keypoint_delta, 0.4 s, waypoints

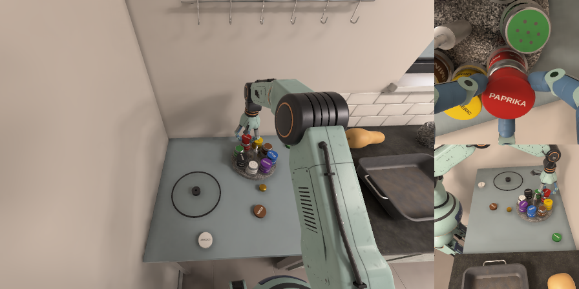R 149 586 585, 1 100 0, -65 0 76, 44, tips 0 -28 145, 27 16 145, -26 15 145. Base. Camera 692, 0 74 68, 100 0 0

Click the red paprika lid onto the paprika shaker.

R501528500491500512510500490t500528486i464478477m536479477
